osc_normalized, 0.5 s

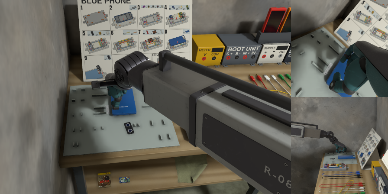R 582 -466 42, 7 3 -100, 54 -84 1, 13, tips 17 25 104, 17 70 105, 7 35 84, -8 31 76, -18 32 68. Base. Camera 356 107 588, 15 -74 -65, -97 -25 6

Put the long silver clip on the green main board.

[0.086, 0.030, -0.101, 0.017, 0.007, -0.086, 0.55, -0.005, -0.025, 0.006, -0.006, 0.027, 0.000, 0.000, 0.000, 0.000, 0.000, 0.000, 0.000, 0.000, 0.000, 0.000, 0.000, 0.000, 0.000]
